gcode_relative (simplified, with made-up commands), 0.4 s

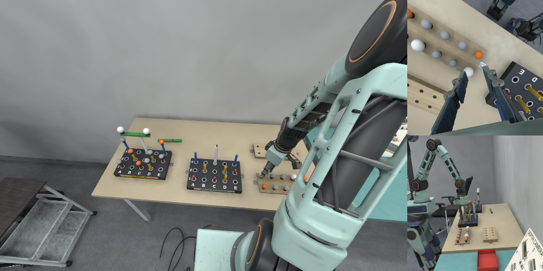R 379 -129 117, 0 1 -100, -70 71 1, 38. Base. Camera -1 140 758, 67 5 -74, 7 -100 0

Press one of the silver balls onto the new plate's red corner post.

G91 G1 X-28.7 Y-46.9 Z-32.3
